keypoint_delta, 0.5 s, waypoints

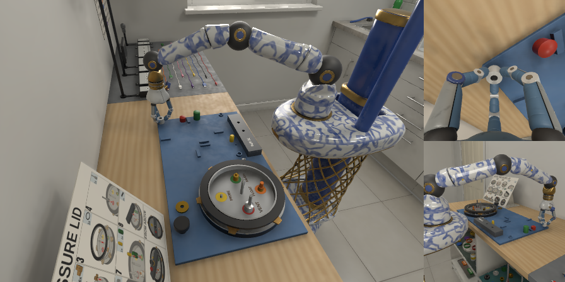R -209 599 861, 0 100 -1, 65 0 -76, 24, tips 0 -20 146, 17 10 147, -18 10 146. Base. Camera 639, 2 64 76, 100 -3 0

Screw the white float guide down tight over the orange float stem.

R590465410501499476500500524t500511495i485492492m514492493
